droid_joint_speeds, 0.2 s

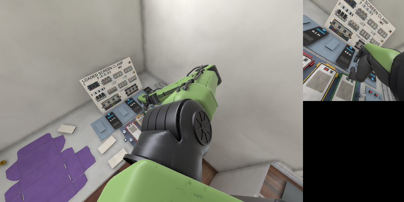R joints -45 68 101 -29 86, 318 -500 95, 5 -4 -100, 90 -42 6, 9, tips 17 30 107, 18 64 108, 6 44 74, -10 40 66. Torso joints 845. Base. Head -68 53. Camera 78 -70 793, 23 -56 -79, -93 -37 0

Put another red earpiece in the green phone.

[0.01, 0.03, -0.83, 0.85, -0.02, 0.90, 0.000, 0.000, 0.000, 0.000, 0.000, 0.000, 0.000, 0.000, 0.000, 0.000, 0.000, 0.000, 0.000, 0.000, 0.000, 0.00, 0.00, 0.00]
